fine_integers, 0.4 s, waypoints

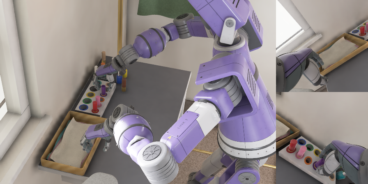R 549 -186 68, 2 0 -100, 100 0 2, 32, tips 15 23 124, 24 70 126, 6 70 125, -10 40 66. L 441 215 118, 1 0 -100, -100 0 -1, 42, tips 15 -18 124, 21 -75 125, 4 -75 125, -12 -76 122. Base. Camera 66 1254 1281, 17 -76 -63, -97 -25 4
54885,-18562,6831,22108,22127,182,3188,1464,2338,12447,2397,7043,12560,590,7010,12542,-979,4013,6591,44097,21455,11839,-22227,22192,-120,4179,1481,-1850,12405,2101,-7537,12529,407,-7520,12494,-1243,-7577,12191,0,0,0

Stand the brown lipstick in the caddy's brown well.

54677,-18791,9797,22117,22125,170,3156,1480,2331,12449,2393,6976,12557,587,7018,12538,-978,4027,6550,44095,21456,11840,-22227,22191,-119,4196,1518,-1824,12476,2104,-7547,12606,404,-7503,12489,-1233,-7533,12178,4,10,0
